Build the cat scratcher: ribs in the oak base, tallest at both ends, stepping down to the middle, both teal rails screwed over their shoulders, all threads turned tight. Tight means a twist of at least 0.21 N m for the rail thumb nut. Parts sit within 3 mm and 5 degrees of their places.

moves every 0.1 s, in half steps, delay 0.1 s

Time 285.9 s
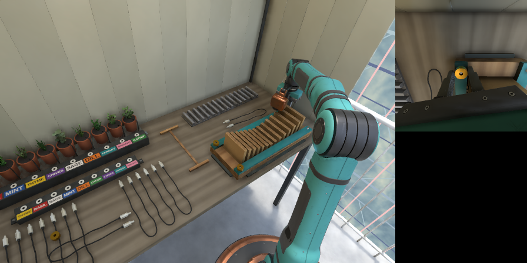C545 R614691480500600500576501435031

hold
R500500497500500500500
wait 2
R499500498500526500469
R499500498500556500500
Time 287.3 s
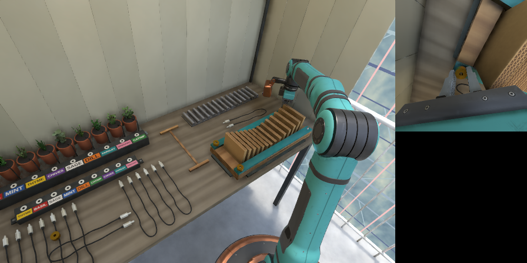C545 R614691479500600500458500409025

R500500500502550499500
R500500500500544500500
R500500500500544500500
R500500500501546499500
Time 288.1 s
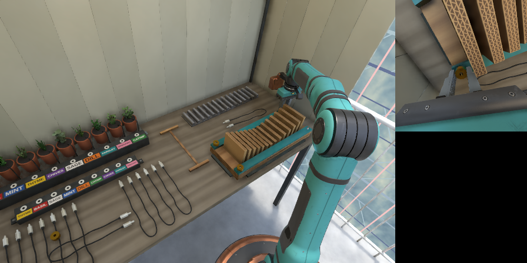C545 R614691479500600500405500469025

R500500500502604498500
R500500500502574500500
R500500500502552499500
R500500500500544500500
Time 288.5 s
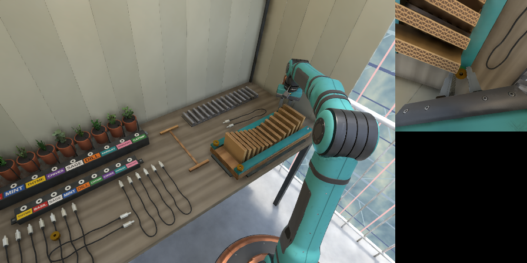C545 R614691479500600500406500535025

R500500500500544500500
R500500500502544499500
R500500500502568499500
R500500500502598499500
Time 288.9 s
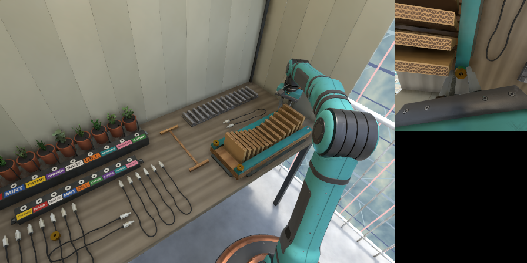C545 R614691479499600500420500560025

R500500500500622500500
R501500498500630500500
R503500499500632500500
R502500499500632500500
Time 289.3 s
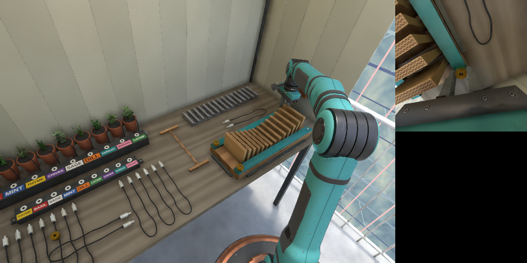C545 R614691480499600500476500597025

R502500500500632500500
R502500500500632500500
R501500497500634500500
R501500497500632500500
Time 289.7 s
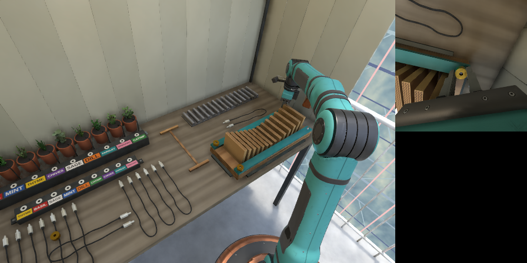C545 R614691480500600500546500589025

R501500499500620500500
R501500498500600500500
R501500498500566500500
R500500498500532500500
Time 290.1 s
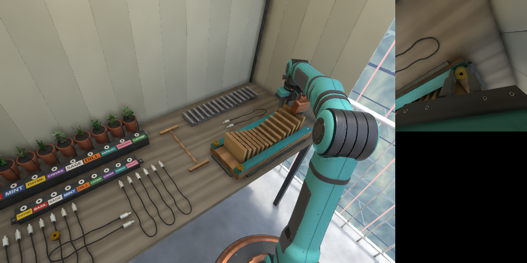C545 R614691480500600501596500529025

hold
hold
R500500498500474500510
R500500498500446500506
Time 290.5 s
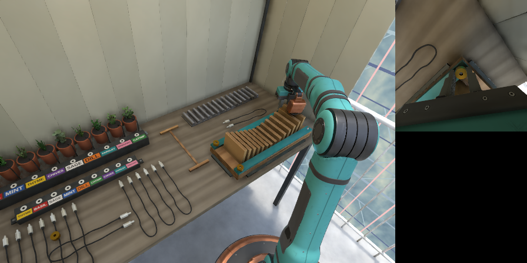C545 R614692480500600501600500508025

R500500498500410500500
R500498498500386500500
R499498497500372500500
R499500497500368500500
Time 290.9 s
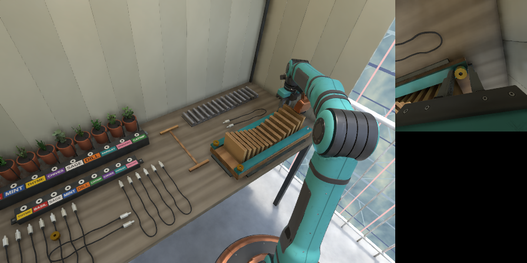C545 R614691480500600500585500553031

R499500499500368500500
R499500498502368499500
R499500498502368499500
R499500496502368498500
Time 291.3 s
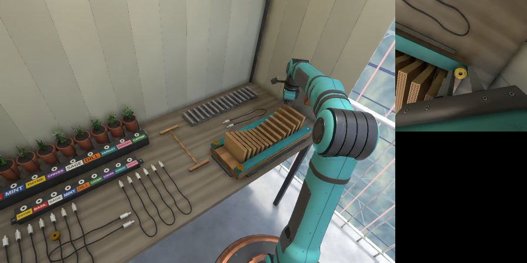C545 R614691480499600500528500596031

R500500498500368498500
R499498498500366500500
R499498497500366500500
R500500497500368500500
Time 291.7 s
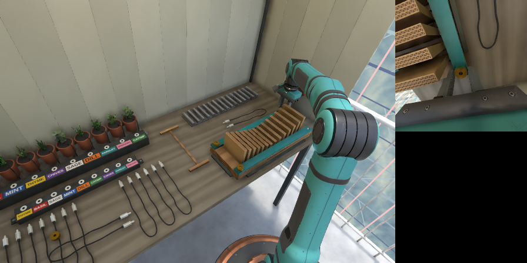C545 R614691480500600500440500580031

R500500497500368500500
R499500498500368500500
R499500498501368502500
R500500498500368502500
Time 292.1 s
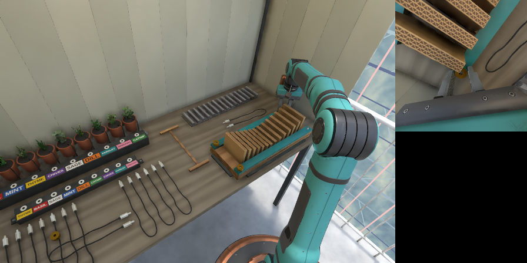C545 R614691480500600500400500509031

R500500498500368500500
R499498497500368500500
R499498497500368500500
R500500497500368500500
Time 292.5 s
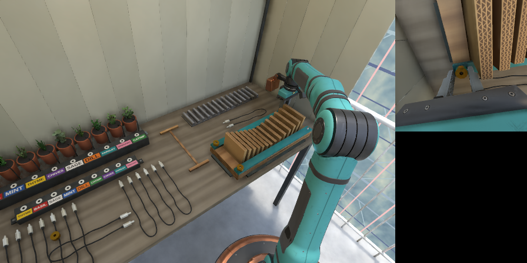C545 R614691480500600500426500432031

R499500498500368500500
R499500498500368500500
R500500498500366500500
R500500498500370500500
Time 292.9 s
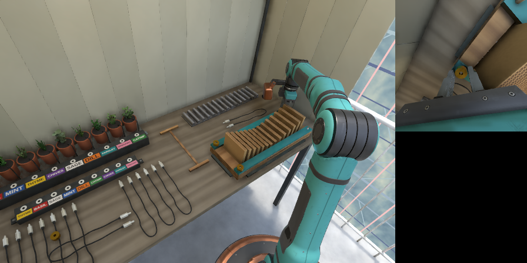C545 R614691480500600500500500400031

R500500498500384500500
R498498499500406500500
R498498499500440500500
R499500499
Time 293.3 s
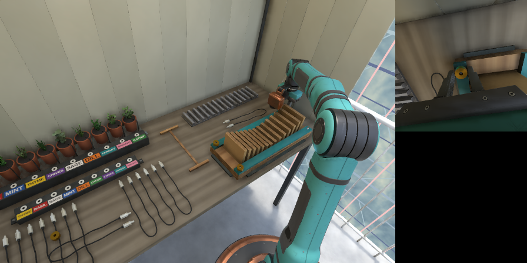C545 R614691480500600501568500427031

hold
hold
hold
R500500497500524500469
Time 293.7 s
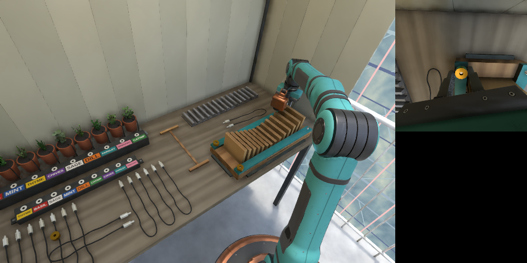C545 R614691480500600500576500435031

R500500497500552500500
R500500497500584500500
R500500497500606500500
R499500497500618500500
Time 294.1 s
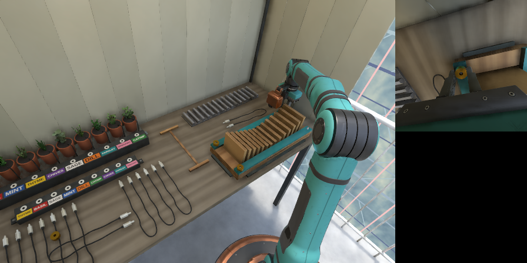C545 R614691480500600500549500413025

R499500497500622500500
R499500498500622500500
R498500498500624500500
R500500498500624500500
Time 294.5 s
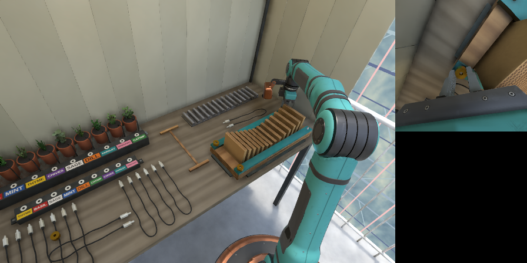C545 R614691480500600500476500403025

R500500500500624500500
R500500500501622502500
R500500500501622501500
R500500500502622501500
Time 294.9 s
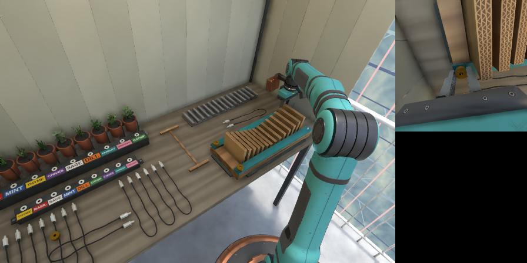C545 R614691479500600500415500448025

R500500500500622500500
R500500500500624500500
R500500500500624500500
R500500500502624498500
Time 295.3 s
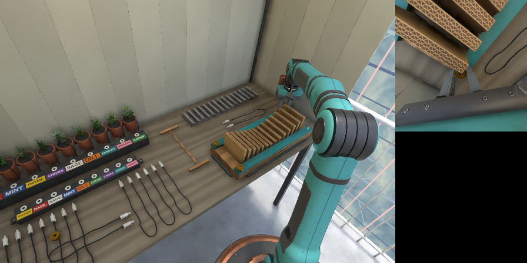C545 R614691479499600500403499522025

R500500500501622497500
R500500500501622497500
R500500500500620500500
R503500500500608500500
